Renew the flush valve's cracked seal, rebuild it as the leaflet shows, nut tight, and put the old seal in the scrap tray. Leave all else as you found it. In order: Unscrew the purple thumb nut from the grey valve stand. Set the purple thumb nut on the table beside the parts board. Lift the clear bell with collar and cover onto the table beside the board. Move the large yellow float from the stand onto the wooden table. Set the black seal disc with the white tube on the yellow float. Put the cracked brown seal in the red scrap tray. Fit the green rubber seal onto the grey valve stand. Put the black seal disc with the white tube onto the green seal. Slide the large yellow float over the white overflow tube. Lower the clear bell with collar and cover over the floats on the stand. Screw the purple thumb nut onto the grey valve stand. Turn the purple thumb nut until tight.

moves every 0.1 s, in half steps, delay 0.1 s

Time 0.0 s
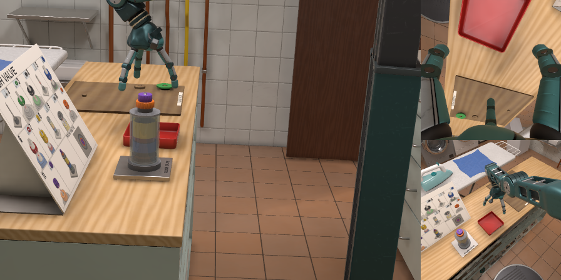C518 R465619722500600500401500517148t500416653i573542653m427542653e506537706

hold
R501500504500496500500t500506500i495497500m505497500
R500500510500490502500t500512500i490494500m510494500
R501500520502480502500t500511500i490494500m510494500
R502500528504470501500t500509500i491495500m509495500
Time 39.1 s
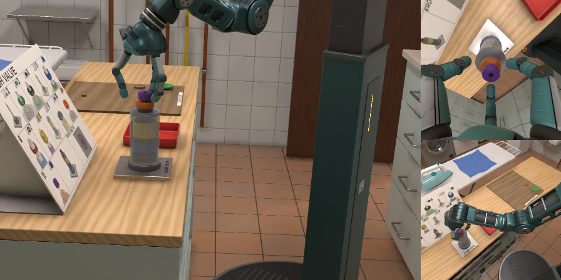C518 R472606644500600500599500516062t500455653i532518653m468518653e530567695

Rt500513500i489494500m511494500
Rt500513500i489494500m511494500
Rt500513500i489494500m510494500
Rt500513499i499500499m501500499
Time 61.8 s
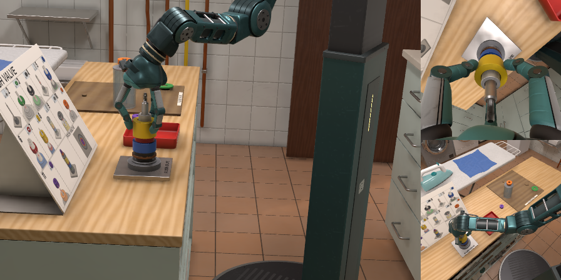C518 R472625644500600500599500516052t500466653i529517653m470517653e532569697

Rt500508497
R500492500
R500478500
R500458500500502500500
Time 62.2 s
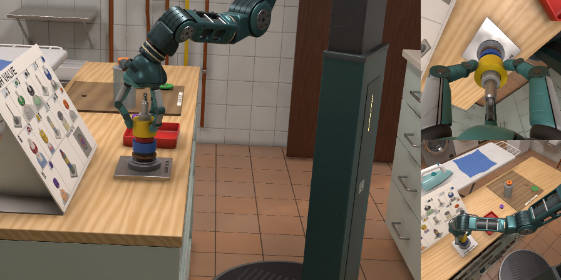C518 R472624644500600500599500516050t500467652i529517652m471517652e532569697

R500438500
R500428500
R502424499
R500424500
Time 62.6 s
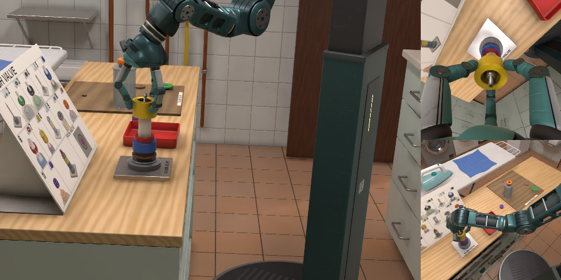C518 R472611644500600500599500515050t500467652i529517652m471517652e532568696

R499424498
R496434505
R492452514502504499500
R480480537502510499500
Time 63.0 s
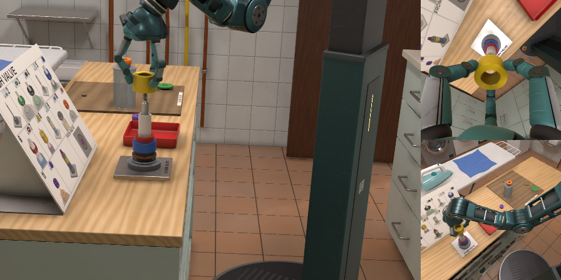C518 R471597645500600500599500515050t500467652i529517652m471517652e529566694

R466508564500516500500
R456530582500520500500
R453540586500522500500
R454546588500524500500
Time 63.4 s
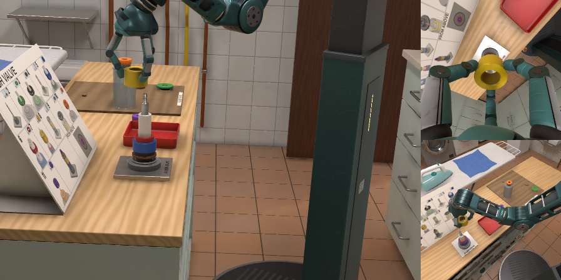C518 R464599658500600500600500503050t500467652i529517652m471517652e527567698

R453548586500524500500
R455550585500522500500
R454550583501522502500
R455550585501522502500
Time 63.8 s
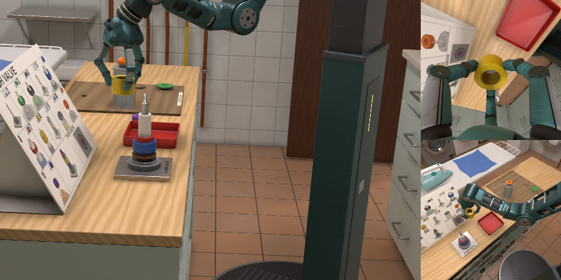C518 R454609676501600499599499487050t500467652i529517652m471517652e525570707

R453550586501522502500
R455552585501522502500
R454552583501522502500
R457556581500522500500
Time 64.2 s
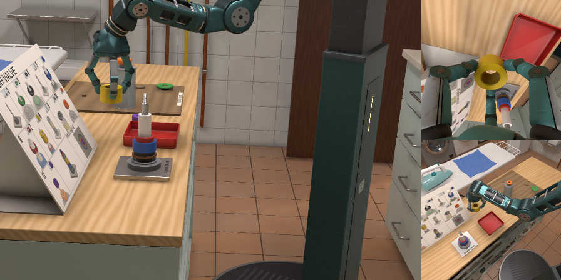C518 R445620694500600500596500471050t500467652i529517652m471517652e523570713

R458560578500522500500
R461568572501520502500
R466576560501516502500
R478576541501510502500
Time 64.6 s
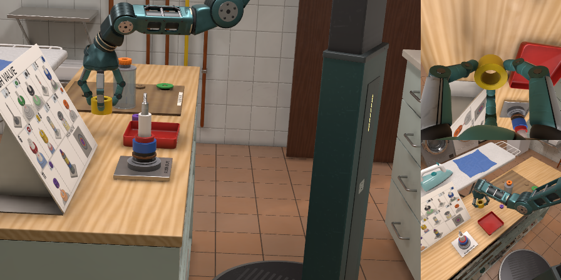C518 R436634709501600500590499457050t500467652i529517652m471517652e516567718

R489568521
R498550504
R501530497
R501514497
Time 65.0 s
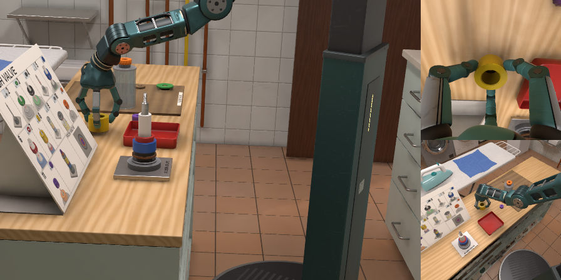C518 R434646713501600500589499454050t500467652i529517652m471517652e509563719

R502506499
hold
R500500500
hold
Rt500503499i495497498m505497498
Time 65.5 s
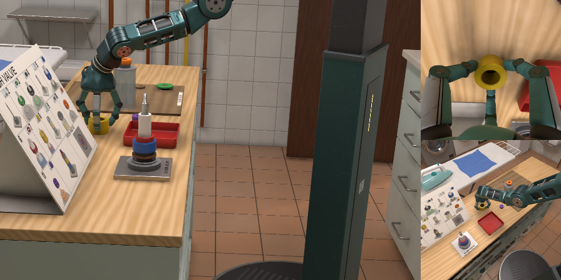C518 R434648713500600500589500454050t500466652i529517652m471517652e508562718

Rt500501500i499500500m500500501
Rt500499500i501500500m499500500
Rt500498500i501501500m499501500
Rt500498500i502501500m498501500
Rt500498500i502501500m498501500
Rt500492500i508504500m492504500
Rt500490500i510506500m490506500
hold
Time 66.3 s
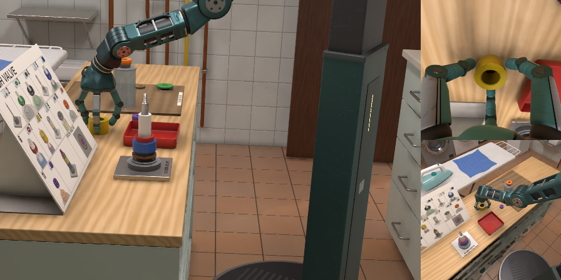C518 R434648713500600500589500454064t500459652i535520652m465520653e508562718

Rt500495500
hold
hold
R498490501
R498474501
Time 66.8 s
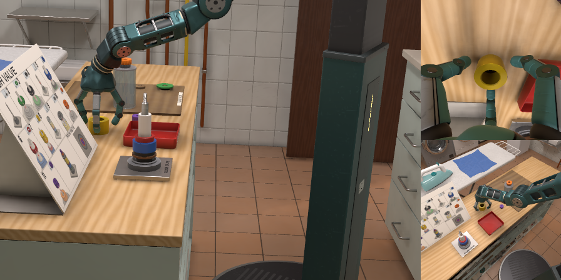C518 R434648713500600500589500454078t500453652i541524652m459524653e508562718

R500458500
R503450498
R515454486498496504500
R535466465493488509500
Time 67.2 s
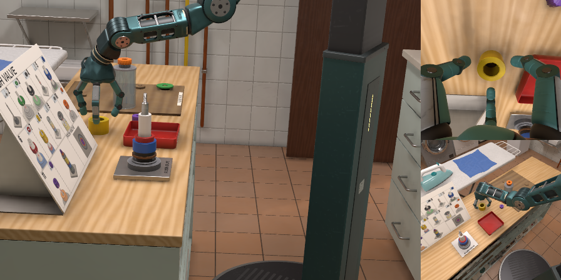C518 R434640713500600500589500454078t500453652i541524652m459524653e512565719

R556478446490478511500
R570484433489474513500
R574488426489472513500
R573492424488472512500
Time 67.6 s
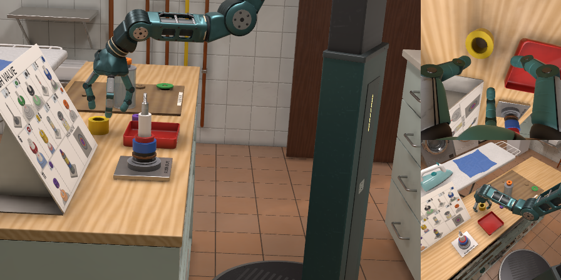C518 R444634703492600494594505466078t500453652i541524652m459524653e528574720

R571494423487470510500
R572494425485470509500
R572494425485472509500
R570494426485472509500
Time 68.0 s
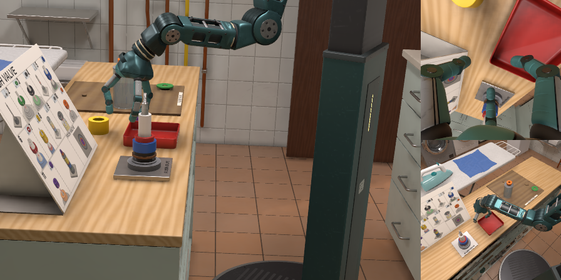C518 R459632687486598483598511485078t500453652i541524652m459524653e544579722

R568494427485472509500
R567496428483472507500
R558496438484476505500
R542498454488482503500
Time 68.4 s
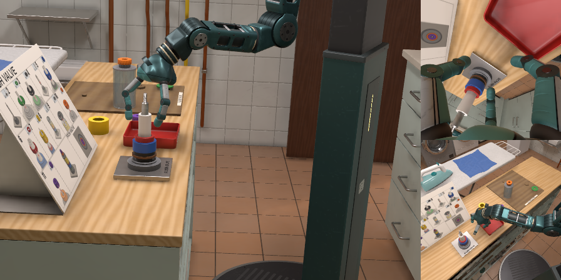C518 R473631671484594470598517504078t500453652i541524652m459524653e554580726

R525498471492488502500
hold
hold
hold
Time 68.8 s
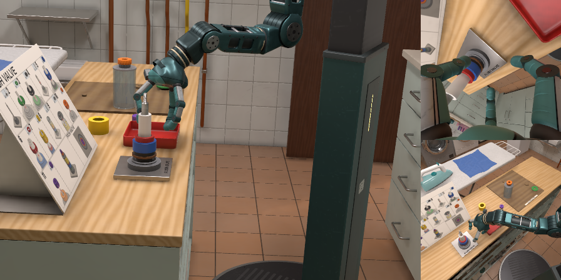C518 R480631664486592464597520512078t500453652i541524652m459524653e557581728

R492502482
R484506458
R474512432
R470520422
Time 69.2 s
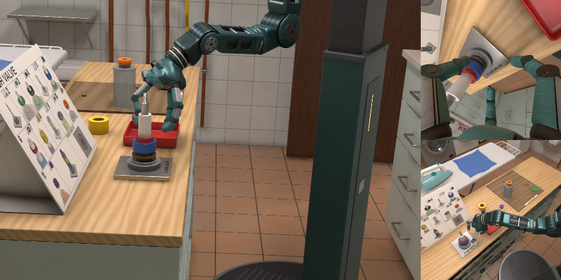C518 R478631660486592463597520512078t500453652i541524652m459524653e554580725

R477534442
R490548471
R498548492500500500500
R500538500
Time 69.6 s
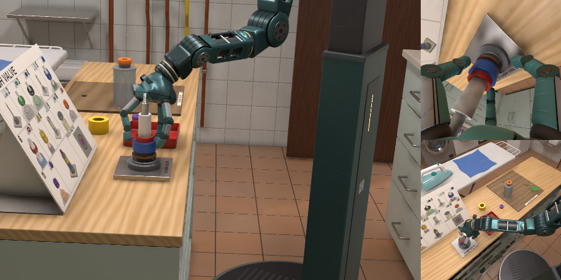C518 R473638648486592464597519512078t500453652i541524652m459524653e546578717

R501520502
hold
hold
hold
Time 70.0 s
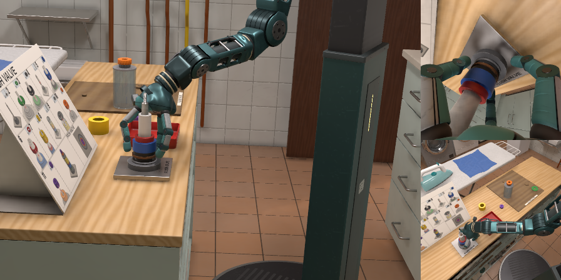C518 R473643648486592464597519512078t500453652i541524652m459524653e545578716

Rt500505500i495497500m505497500
Rt500511500i490494500m510494500
Rt500512500i490494500m510494500
Rt500501500i498499500m502499500
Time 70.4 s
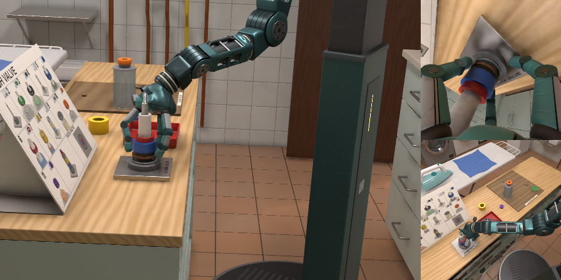C518 R473643648486592464597519512068t500458652i537521652m463521653e545578716

Rt500504499i494497498m507496498
R500502500t500506498i493496497m509495497
Rt500508499i492495498m510494498
R498500501t500506500i497498500m507496499
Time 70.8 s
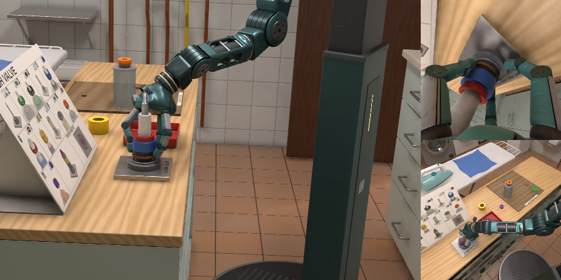C518 R473643648486592463597520512056t500462652i529517651m468519652e545578716

Rt500505499
R498500501
R498492501m507496498
R500482500t500505499i498499499
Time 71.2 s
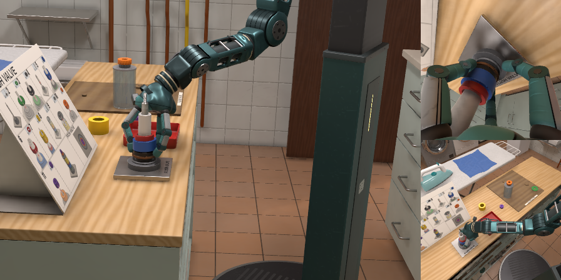C518 R473643648486592463597519512053t500463652i527515651m468519652e545578716

R500478500t500507499i496498499m510494498
Rt500508499i495497499m511493497
Rt500509498i495497499m512493497
Rt500510497i495497498m513492496
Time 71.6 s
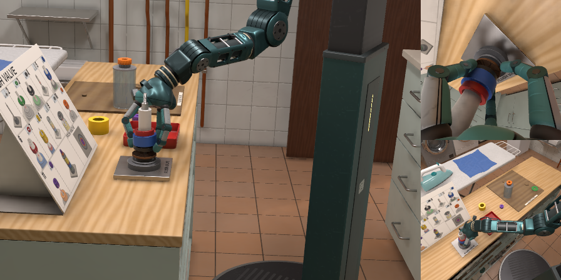C518 R473640648486592464597519512049t500464652i523513650m469518653e546578716

Rt500511497i496497498m514491495
R500488500t500512497i496498499m516491495
R501468502t500513496i496498499m517490494
R501446502
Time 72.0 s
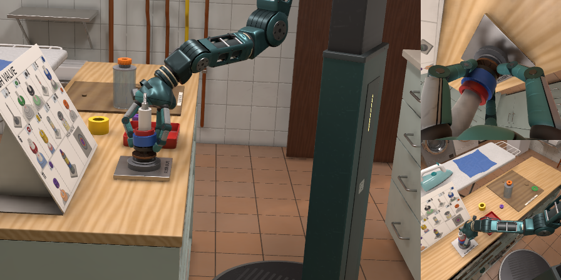C518 R473639648486592464597519512045t500465652i518510648m469518652e546578716

R500430500t500511497i501500500m515491495
R500422500t500509497i503502501m513493496
R501418502t500507498i505503502m511494497
R500418500i505503502m510494497
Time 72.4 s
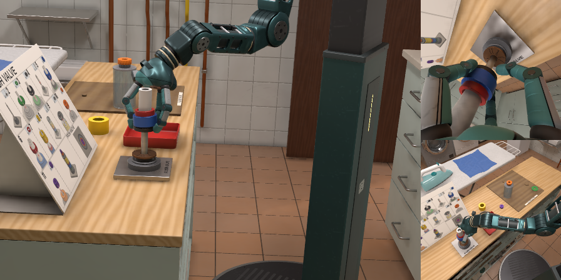C518 R473626648486592464597520512044t500465652i517510648m469518652e547578717

R498418501t500510497i501500500m513493496
R498420501t500512496i496498498m516491494
R499426503t500513496i495497497m517490494
R493448516500504500500i496498498
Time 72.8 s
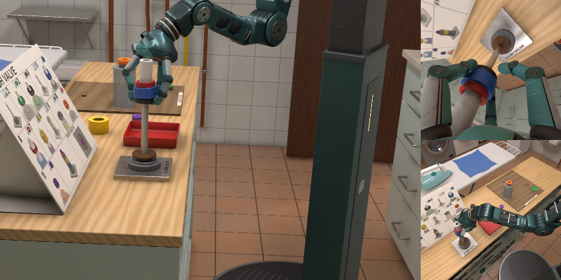C518 R473609649486592464597520512046t500465652i519511649m469518652e545578715

R478478541500510500500
R465506567500518500500i499500500
R458528583500522500500
R455544589500524500500
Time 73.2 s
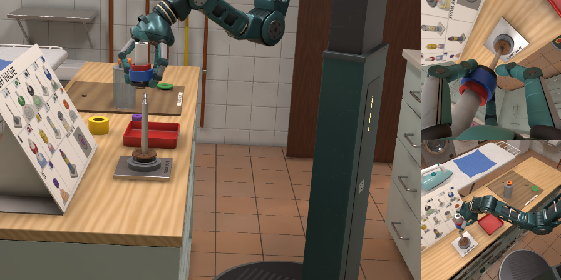C518 R469603656483592465598520505043t500465652i516509647m469518652e544578716

R455550589500524500500
R455552589500524500500
R455554589500526500500t500512497i501500501m516491495
R456554587501526502500
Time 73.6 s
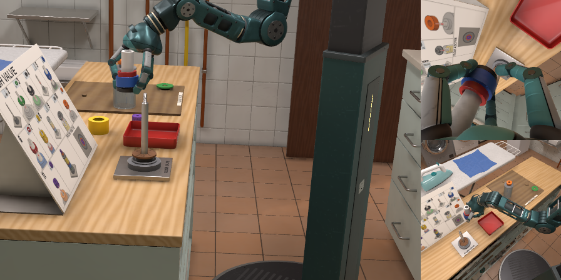C518 R460613675478592468597519488043t500465652i516509647m469518652e546579722

R456554587501524502500
R454552588501524502500t500511497i501501500m515492495
R454552588501524502500t500510497i502501501m513493496
R454552588503524501500t500509497i503502501m512493496
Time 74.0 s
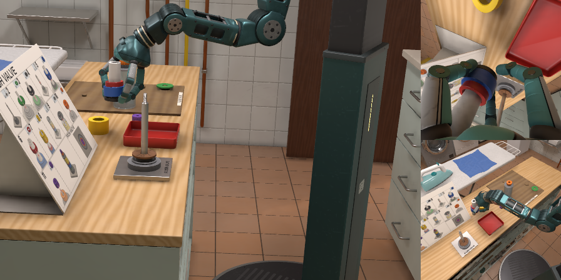C518 R450624693473592472594519471043t500465652i517510648m469518652e545579725

R454552588502524499500t500509498m511493497
R459544576500522500500
R469534558501518502500t500512497i498499499m515491495
R482520536501512502500t500512496i497498498
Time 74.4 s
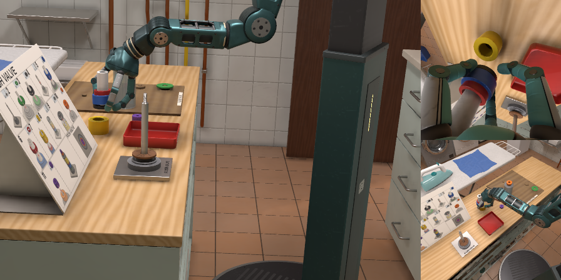C518 R441635711469592477588518456046t500464652i519511649m469518653e539578727

R493508516i498499499
Rt500510497i500500501m514492496
Ri501501501
hold
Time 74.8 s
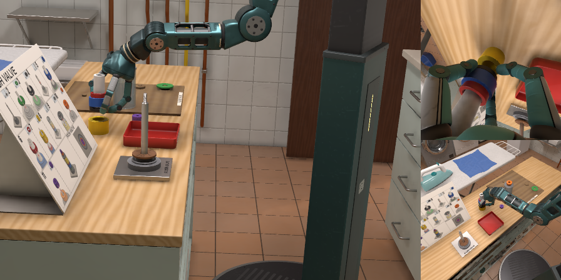C518 R438638716467592479585519452044t500465652i517510648m469518653e537577727

hold
R499510498t500508498i502501501m512493497
R499522498
R499528498i502501501
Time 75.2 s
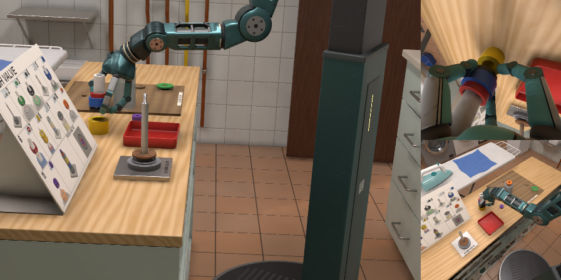C518 R438638716467592479585519452045t500465652i518511649m469518653e537577727

R498526501t500508498m511494497
R500520500t500507498i502501501m510495497
R500514500m510495497
R500508500i502501500m510495497
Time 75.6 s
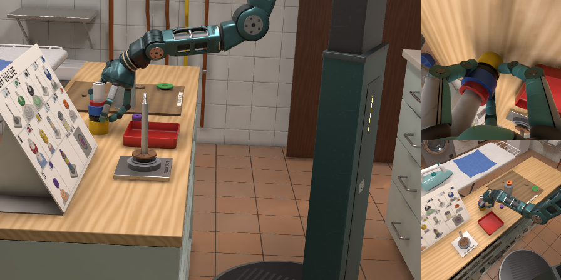C518 R438644716467592479586519452047t500465652i520512650m469518653e535577727

Ri501500500m511494497
Rt500509498i498499499m513493496
Rt500512497i495497498m516491495
Rt500509497m513493496
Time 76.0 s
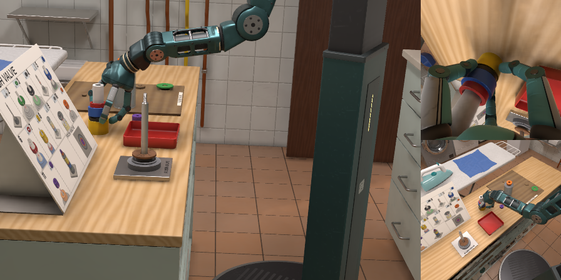C518 R438644715467592479585519452048t500465652i521512650m469518653e535577727

Rt500503499i501500500m504498499
Rt500499500i504502501m499500500
Rt500498500i505503502m499501500
Rt500498500i505503501m499501500
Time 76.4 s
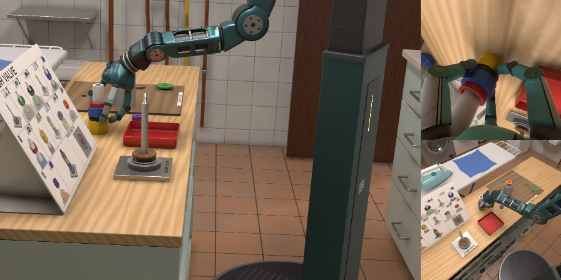C518 R438645716467592479585519452047t500464652i519511649m468519653e535577727

Rt500498500m498501500
Rt500495500i508504501m496503500
Rt500490500i514508502m491505500
Rt500492500i514508502m493504499
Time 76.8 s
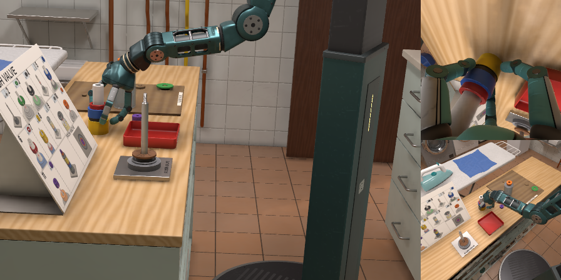C518 R438645716467592479585519452056t500460652i525514650m465520653e535577727

Rt500497500i510506501m497502499
hold
hold
R500498500
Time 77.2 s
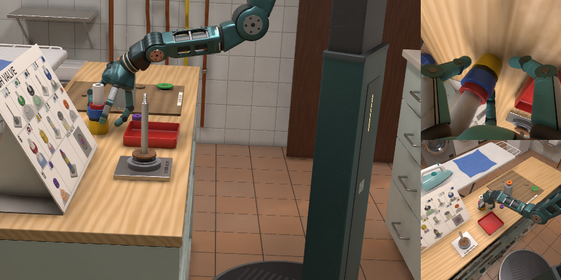C518 R438645716467592479585519452076t500454652i539522652m459523652e535577727

R500482500
R503464501
R507452503
R518450510
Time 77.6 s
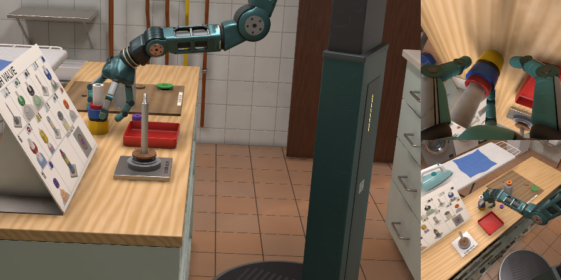C518 R438640716467592479585519452076t500454652i539523652m459523652e536577727

R539460526
R560474534500498500500
R567486519500496500500
R561492489502492499500
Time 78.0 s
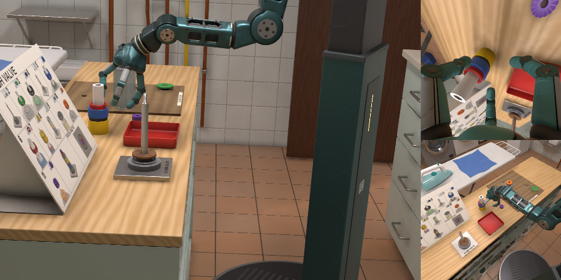C518 R447632721467592479586520452076t500454652i539523652m459523652e545579729

R556498450502482499500
R554502422502474499500
R549504406499470498500
R546502401499470498500
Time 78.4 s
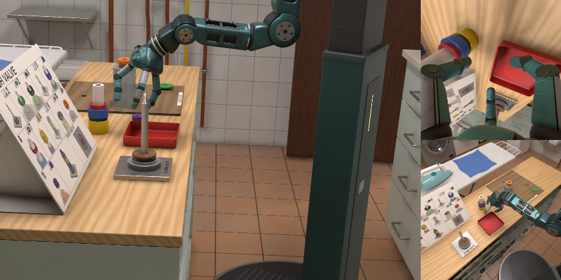C518 R459632709471592476591520465076t500454652i539523652m459523652e556581730

R543502400499468498500
R541502401499468498500
R540504399499470498500
R539504398500470500500
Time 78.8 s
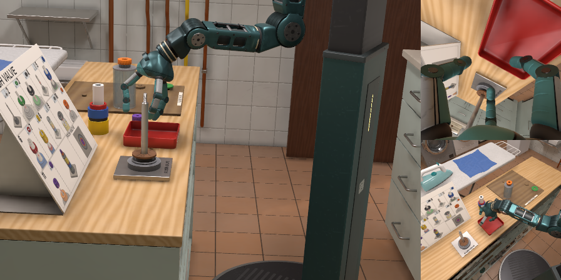C518 R468633689478593470597519486076t500454652i539523652m459523652e559581730

R539504398500468500500
R538502403499470498500
R531502423499476498500
R522502447499484498500
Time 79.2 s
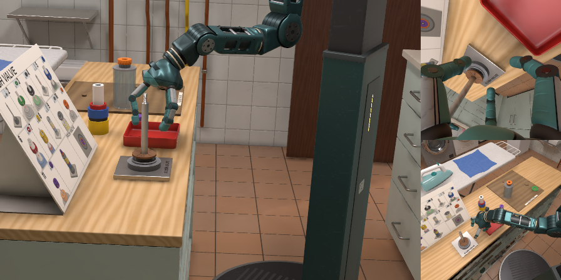C518 R477633668484593467598519507076t500454652i539523652m459523652e557581728

R511500472499490498500
hold
hold
hold
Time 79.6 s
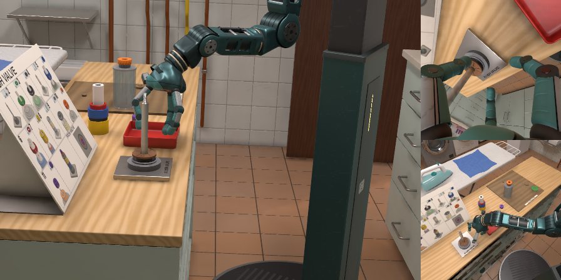C518 R479633663487593466597518513076t500454652i539523652m459523652e555580726

R496506489
R489512474
R481518453
R476526440
